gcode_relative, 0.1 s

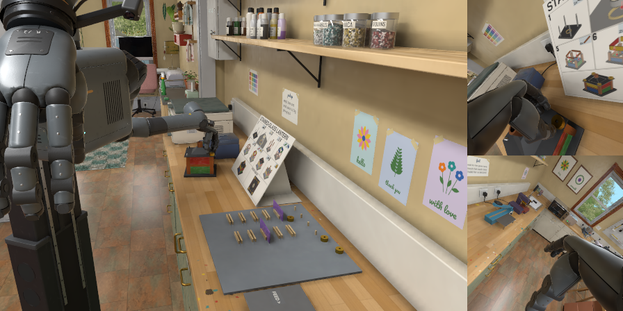R 478 -501 530, -1 0 -100, 50 -87 -1, 96, tips 17 -13 122, 29 106 123, 6 107 125, -18 107 121. L 98 763 125, 0 0 -100, -15 -99 0, 30, tips 16 -21 124, 25 -68 125, 6 -68 125, -13 -40 66. Base. Camera 740 -762 660, -31 89 -32, 94 33 0

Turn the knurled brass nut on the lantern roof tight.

T2 G91 G1 X3.0 Y4.7 Z-0.1 A0.0 B0.0 C0.0 S25.5
T2 M100 (thumb) 0.4 -1.2 0.3
